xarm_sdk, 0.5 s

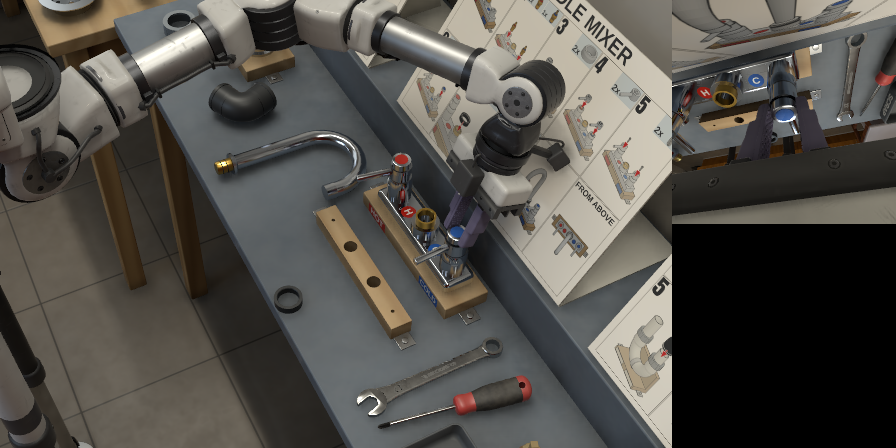R 720 -255 127, -31 -1 -95, 0 -100 1, 26. Base. Camera 214 -896 1108, 29 57 -77, 90 -45 0
arm.set_servo_cartesian([720.3, -254.6, 127.4, 179.6, 18.2, -0.2])
arm.set_gripper_position(199)
base.move(0.0, 0.0, 0.0)

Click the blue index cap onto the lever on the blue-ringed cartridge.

arm.set_servo_cartesian([720.0, -254.8, 122.2, 179.6, 18.2, -0.1])
arm.set_gripper_position(0)
base.move(0.1, 0.0, 0.0)
